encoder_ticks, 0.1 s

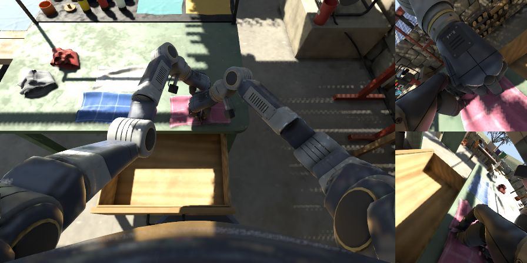R joints 23 41 -66 66 69 -67 -64, 477 -8 816, 0 0 -100, 0 100 0, 0, tips 15 37 125, 21 50 126, 5 52 126, -13 48 122, -28 49 109. L joints -14 49 7 33 32 -77 -87, 570 -8 816, 0 0 -100, -1 100 0, 0, tips 17 -38 124, 22 -52 126, 5 -52 125, -12 -47 121, -28 -49 109. Torso joints 640. Base. Head 0 64. Camera 95 0 1480, 44 0 -90, 0 -100 0
2305,2510,1300,2799,2836,1284,1319,0,15,37,125,21,50,126,5,52,126,-13,48,122,-28,49,109,1888,2605,2131,2421,2411,1174,1058,0,17,-38,124,22,-52,126,5,-52,125,-12,-47,121,-28,-49,109,640,0,0,2048,2048,2777

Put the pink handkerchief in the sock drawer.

2304,2508,1299,2796,2836,1284,1318,0,20,75,105,19,29,116,5,41,120,-12,47,122,-28,49,109,1888,2605,2131,2414,2411,1178,1055,0,20,-73,106,19,-32,116,5,-42,120,-12,-47,121,-28,-49,109,640,0,0,2048,2048,2776
